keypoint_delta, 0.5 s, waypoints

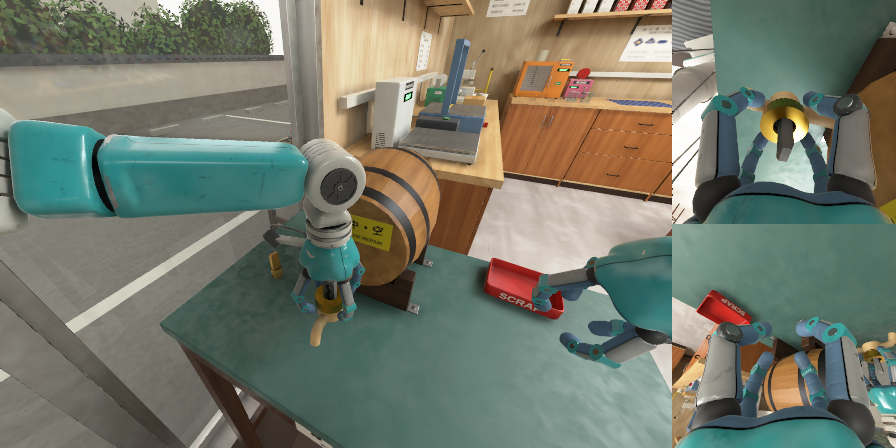R 262 238 174, -2 92 39, -89 -20 42, 40, tips 0 -26 123, 27 0 123, 0 27 123, -27 0 123. L -9 327 272, 0 100 1, -51 -1 86, 58, tips 0 36 123, 35 0 123, 0 -35 123, -36 0 123. Base. Head 2 34. Camera 451, 0 56 83, 100 0 0

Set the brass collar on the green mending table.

R500500500t500499501i500500500m500500500r500500500 L499500500577500501427500496t500500500i500500500m500500500r500500500 B500500500 E500500
